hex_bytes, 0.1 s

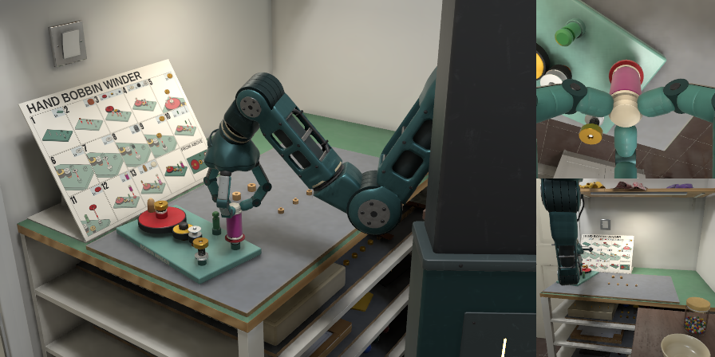R -75 564 1126, -2 100 -3, 72 -1 -69, 21, tips 0 -20 135, 17 10 135, -15 9 136. Base. Camera 664, -1 40 91, 100 2 0

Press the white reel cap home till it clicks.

7FB804801800800800F55800800800800800800800800800800800800
